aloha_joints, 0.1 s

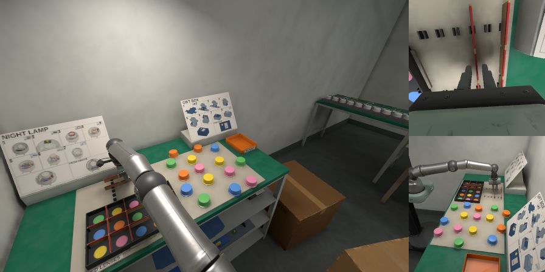R joints -8 74 9 27 -10 73 -77, 792 126 48, 12 0 -99, 99 -1 12, 21. Torso joints 473. Base. Camera 9 103 708, 73 -45 -52, -52 -85 0
[-0.136, 1.285, 0.161, 0.464, -0.182, 1.280, -1.349, 0.19, 0.473, 0.000, 0.000, 0.000]

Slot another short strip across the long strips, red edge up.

[-0.135, 1.294, 0.160, 0.477, -0.183, 1.258, -1.347, 0.19, 0.473, 0.000, 0.000, 0.000]
